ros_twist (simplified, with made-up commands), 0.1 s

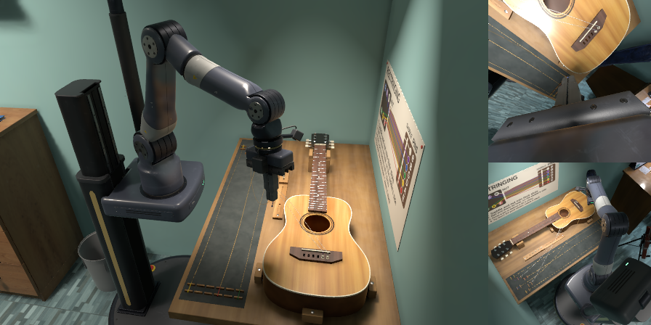R 476 -253 253, 8 -16 -98, 85 -51 16, 1. Base. Camera 569 -975 816, -18 82 -54, 98 19 -4

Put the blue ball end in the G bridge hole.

twist: {linear: {x: 0.125, y: -0.002, z: -0.064}, angular: {x: 0.58, y: -0.28, z: -0.28}}
gripper: {position: 0.000}
cmd_vel: {linear: {x: 0.000, y: 0.000}, angular: {z: 0.00}}
